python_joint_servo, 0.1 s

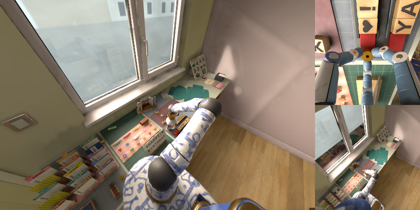R joints 95 64 48 107 -70 45 -157, 289 -378 796, 0 -1 -100, -87 50 0, 18, tips 0 -18 146, 15 9 145, -14 8 145. Torso joints 580. Base. Head -46 44. Camera -3 92 1609, 50 -52 -69, -72 -69 0
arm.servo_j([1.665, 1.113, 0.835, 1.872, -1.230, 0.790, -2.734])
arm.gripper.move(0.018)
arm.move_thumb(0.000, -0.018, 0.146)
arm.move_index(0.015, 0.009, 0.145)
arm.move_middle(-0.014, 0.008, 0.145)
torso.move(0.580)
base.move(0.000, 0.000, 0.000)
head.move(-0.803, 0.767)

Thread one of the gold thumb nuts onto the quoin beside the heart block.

arm.servo_j([1.661, 1.118, 0.829, 1.870, -1.236, 0.785, -2.730])
arm.gripper.move(0.004)
arm.move_thumb(0.001, -0.007, 0.141)
arm.move_index(0.000, -0.001, 0.136)
arm.move_middle(-0.003, 0.003, 0.140)
